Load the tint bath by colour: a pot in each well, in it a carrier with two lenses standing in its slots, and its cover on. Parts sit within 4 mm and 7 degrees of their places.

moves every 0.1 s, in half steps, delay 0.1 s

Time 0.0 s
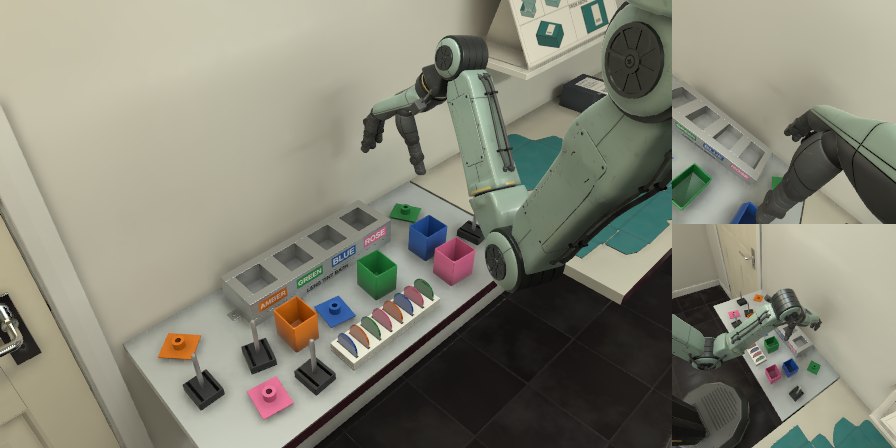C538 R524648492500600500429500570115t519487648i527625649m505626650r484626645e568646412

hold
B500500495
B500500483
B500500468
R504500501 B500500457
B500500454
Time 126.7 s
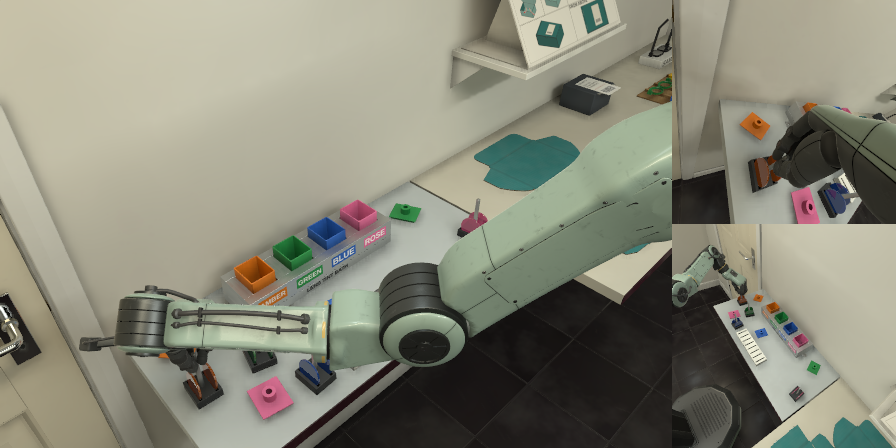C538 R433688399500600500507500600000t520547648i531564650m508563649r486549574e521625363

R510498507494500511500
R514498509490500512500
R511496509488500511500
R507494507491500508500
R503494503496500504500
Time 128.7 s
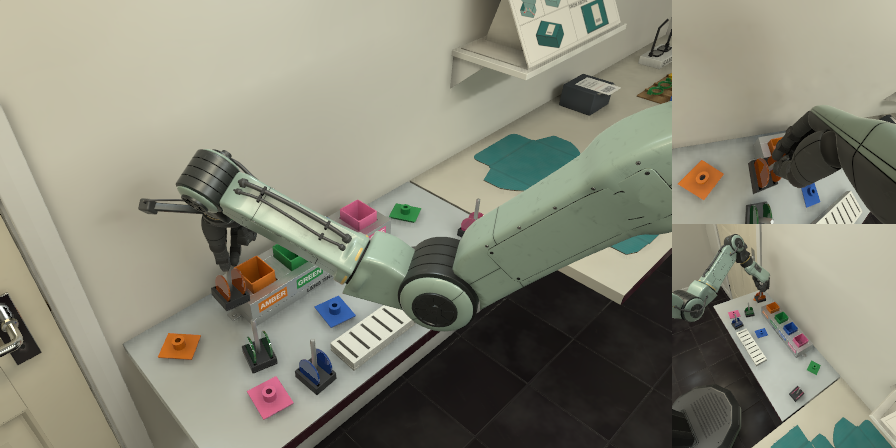C538 R447662440492599492507508599000t520547648i531564650m508563650r486550573e531629384

R524496577
R518500560
R515502544
R509504527
R505504514
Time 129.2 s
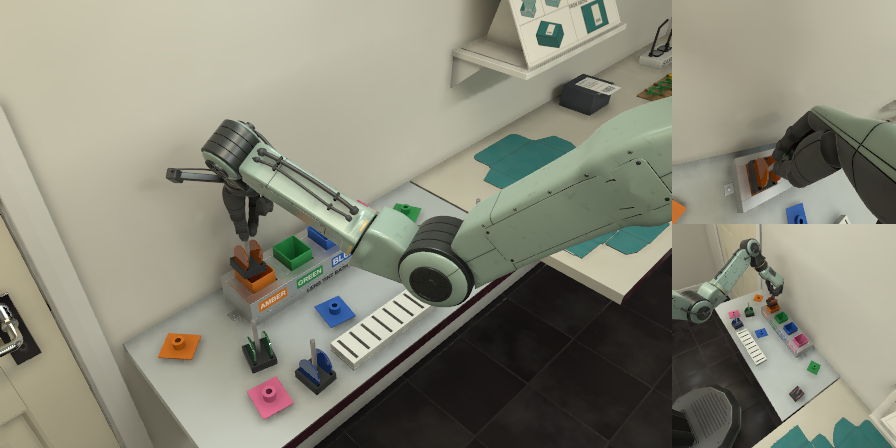C538 R452662455493600493507507600000t520547648i531564650m508563650r486550573e532628390

hold
R501502501
R500500500
hold
hold
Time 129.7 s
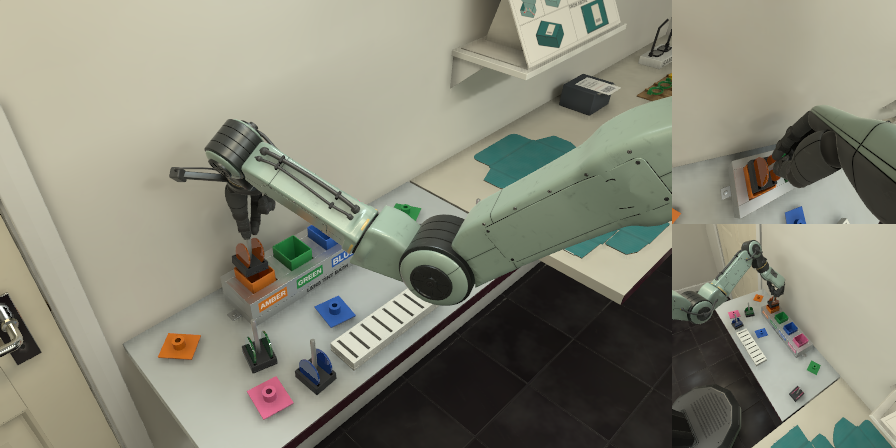C538 R452663456493600494507507600000t520547648i531564650m508563650r486550573e532628391

R503500494510496502500
R507504490520490503500
R507506490518494505500
R507506493513498507500
R504508496507500504500
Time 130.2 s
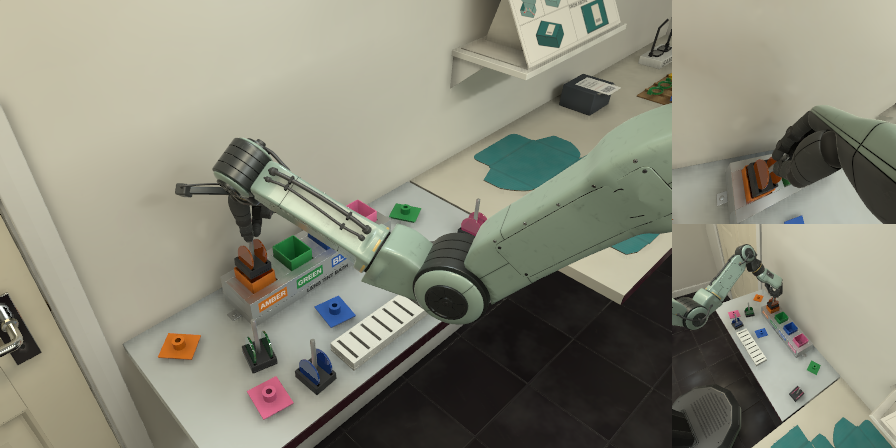C538 R454664454489599506502495600000t520547648i531564650m508563650r486550573e538634386

R503508497504500502500
R504504499501500501500
R510500499
R510498499
R510500499
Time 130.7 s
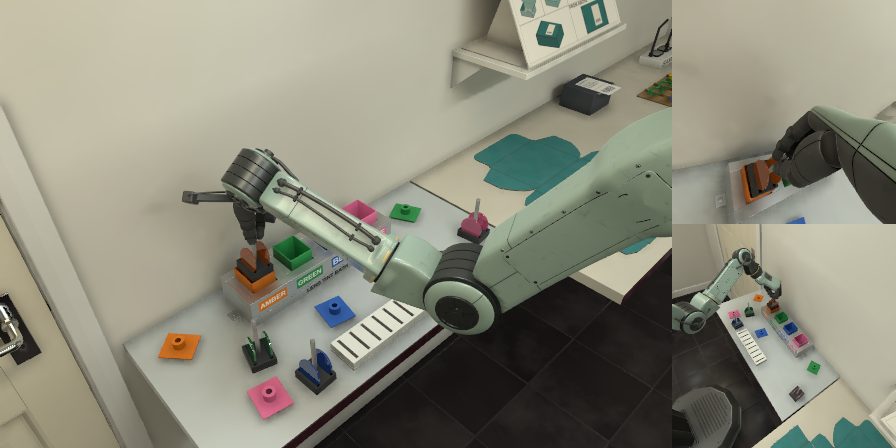C538 R455665454488599507503493600000t520547648i531564650m508563650r486550573e540635384

R506502500
R499504501499500499500
R494504503497500494500
R491504503495500491500
R489508505492500488500
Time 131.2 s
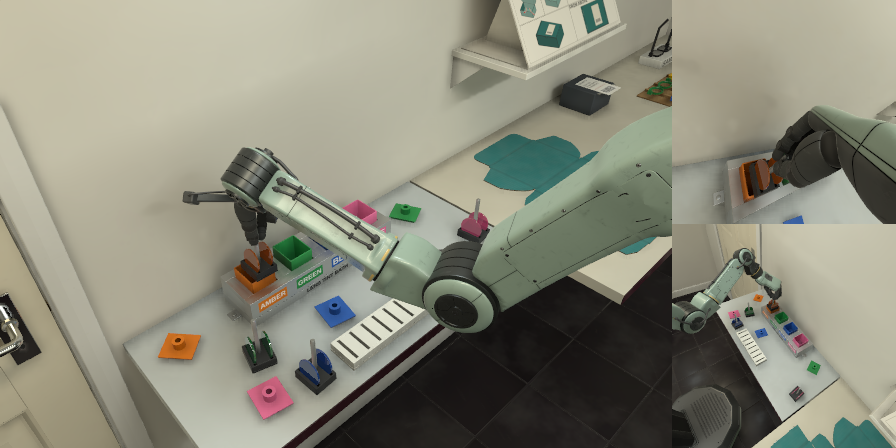C538 R455666454492600505502495600000t520547648i531564650m508563650r486550573e538634385

R487510507492500488500
R491508505
hold
R501502501499500499500
hold
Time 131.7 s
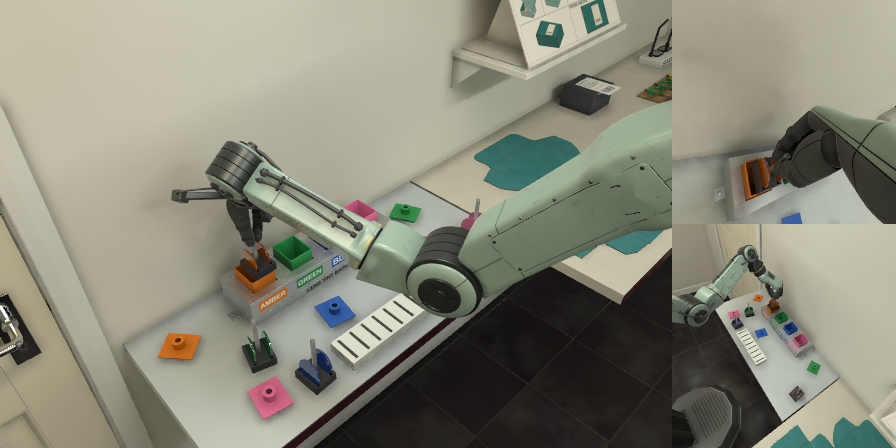C538 R454667455497600501502499600000t520547648i531564650m508562649r486550573e534630388

R500502500500500500500
R500504500
R500514500
R500526500
R499534499501498499500
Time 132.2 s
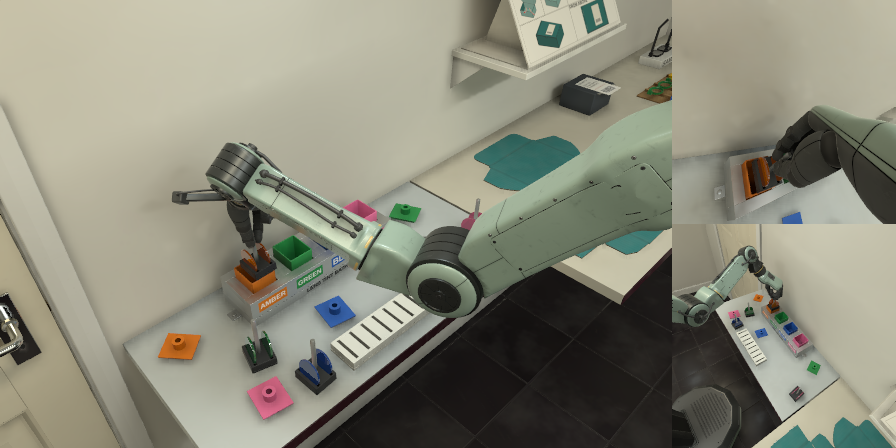C538 R454669455497600501502499600000t520548648i531564650m508561649r486550573e535631387

R497538500
R499540499
R501550499500500500500
R499546501t500502500
R503552500499498499500
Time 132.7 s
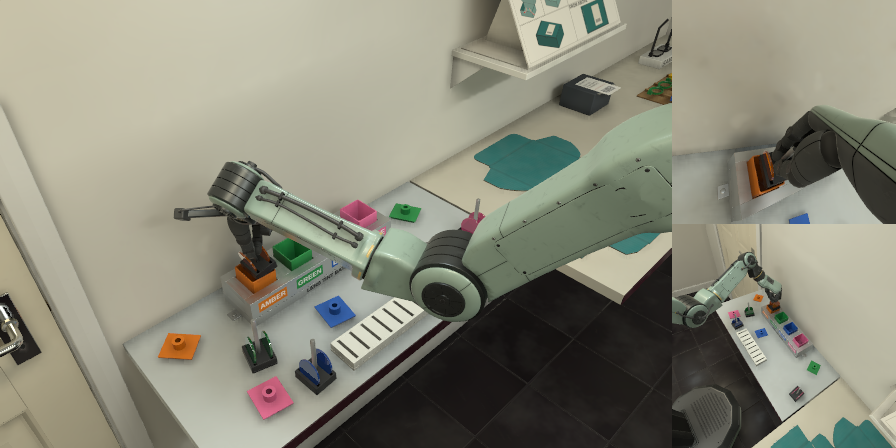C538 R452675454497600504501496600000t520547648i531563649m507553645r486550573e535631387

R503554500499498496500
R503554500500500494500
R506554500499502493500
R508552503497502494500
hold
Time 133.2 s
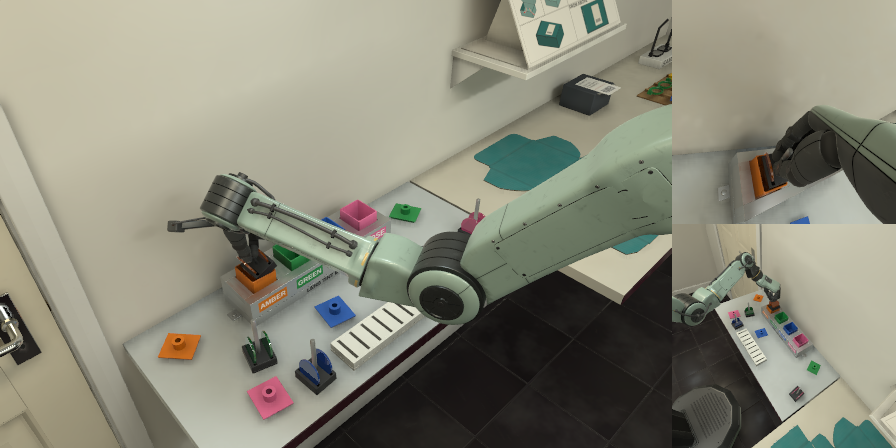C538 R451676453500600509500491600000t520547648i531563649m507552644r486550573e533630385

hold
hold
R513540507
R513530507
R511520506
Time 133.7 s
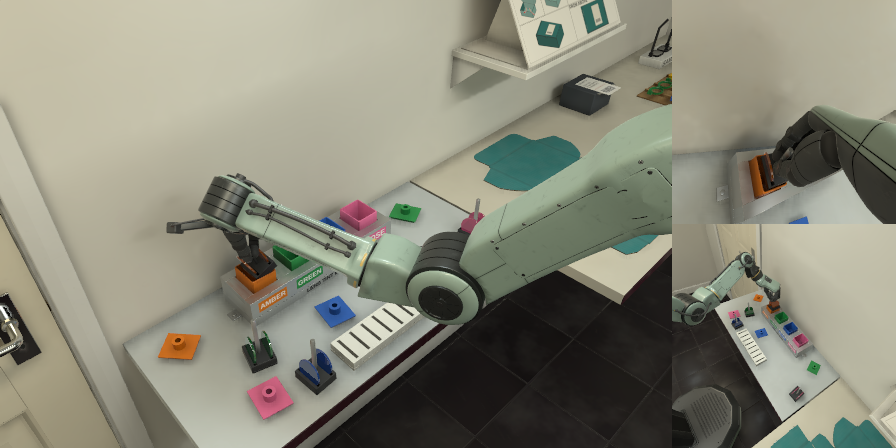C538 R451675454501600509500491600000t520547648i531563649m507553644r486550573e533631385

R508510503
R506502503
R503492503
R501484501
R500476500
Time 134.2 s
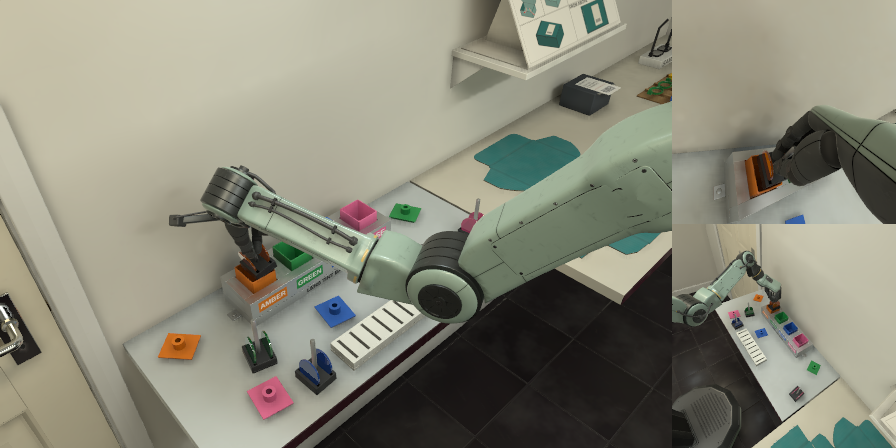C538 R453673454501600506501494600000t520549648i531565650m508559648r486550573e534631386

R499472499
R499472499
R500474500
R501476501
R501476501
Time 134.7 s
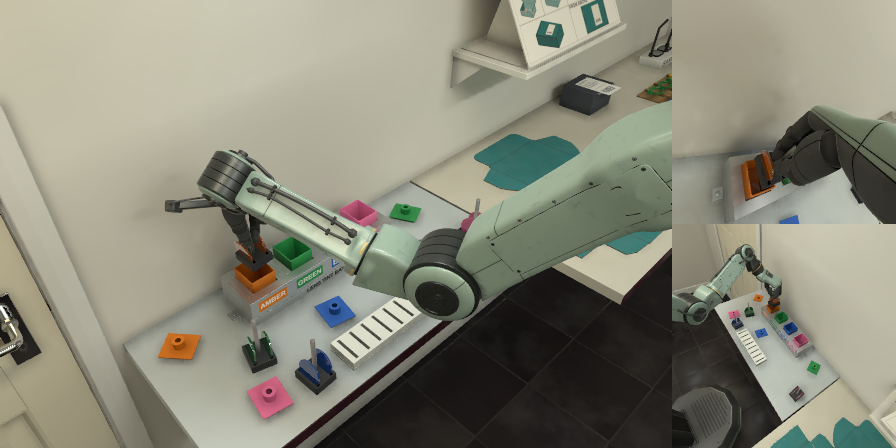C538 R452666454501600506501494600000t520549648i531565650m508560648r486550573e533630386

R501478501
R500486500
hold
hold
hold
hold
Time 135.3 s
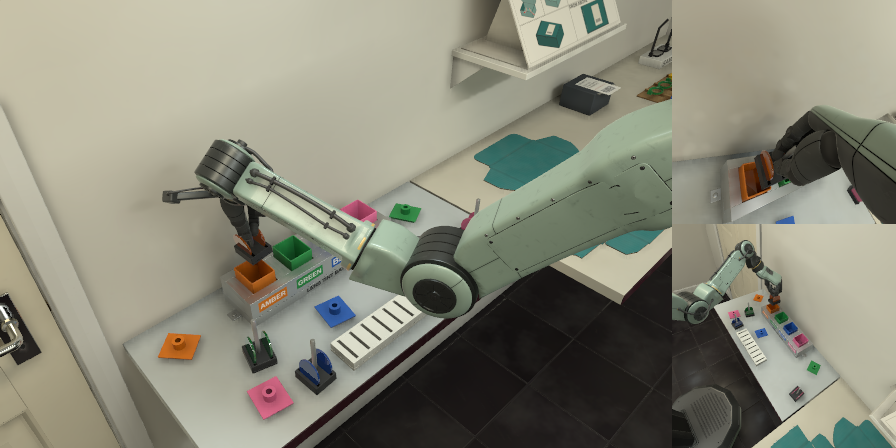C538 R452663454501600506501494600000t520549648i531565650m508560648r486550573e532629386

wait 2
R499500501506500494500
R499500501510500488500
R494500500513500482500
R494502500517500478500
R496502501517500481500
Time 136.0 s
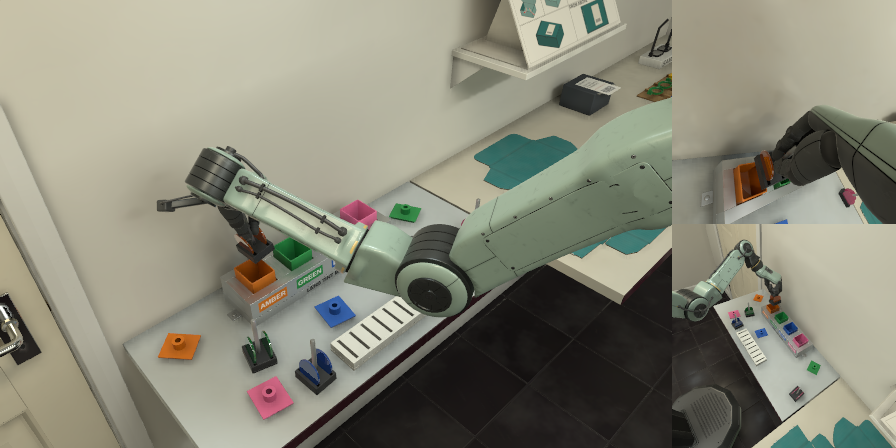C538 R452663455511598514500486599000t520549648i531565650m508560648r486550573e528626385

R497500500513500488500
R503502497510500496500
R506504494510500504500
R506508492510498507500
R506508492510498507500
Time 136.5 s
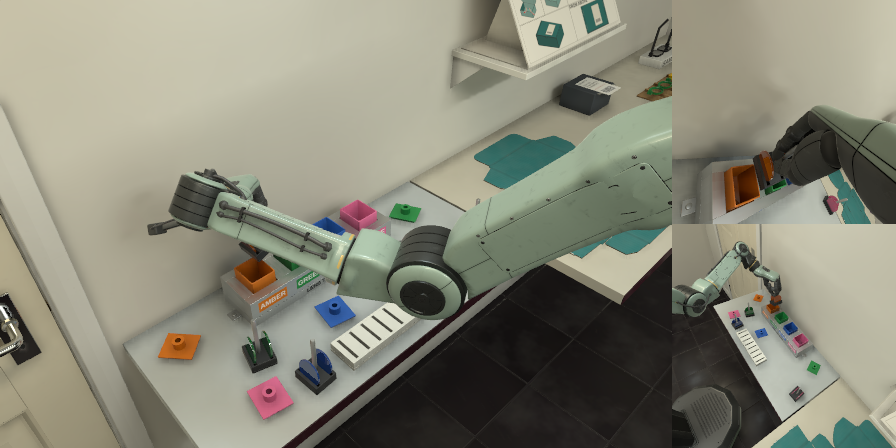C538 R453664455517595526499474597000t520549648i531565650m508560649r486550573e529628382

R506508494508500506500
R503506497
R506506500
R508502500
R511500500
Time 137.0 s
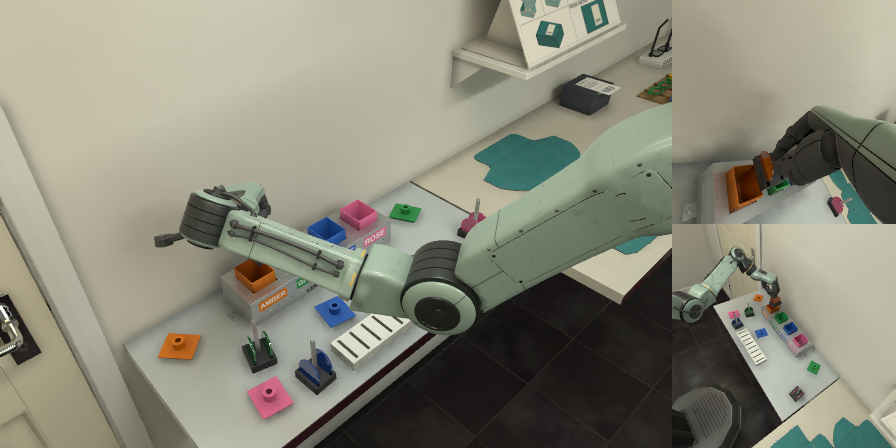C538 R454666454514594530499470595000t520549648i531565650m508560649r486550573e532631380

R510498499
hold
R500502500500500497500
R494506503497500494500
R490506504495502491500
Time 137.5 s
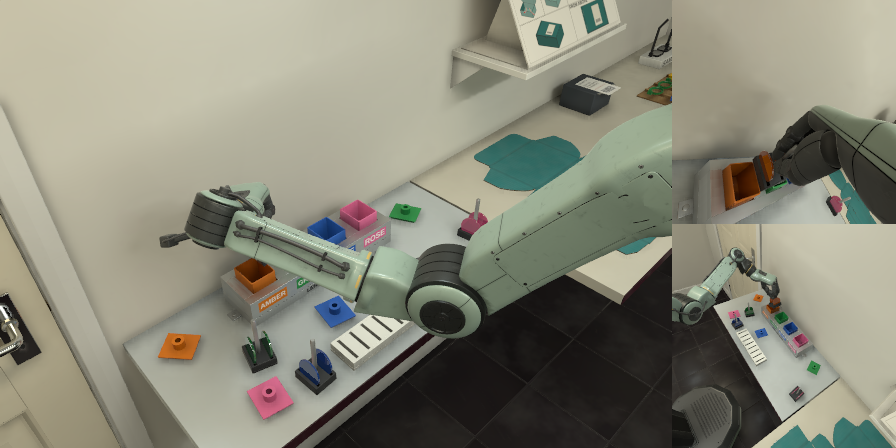C538 R455666454515594530499470595000t520549648i531565650m508560649r486550573e532631380

R489506505493502490500
R489508505493500490500
R493504504494500494500
hold
R500498500
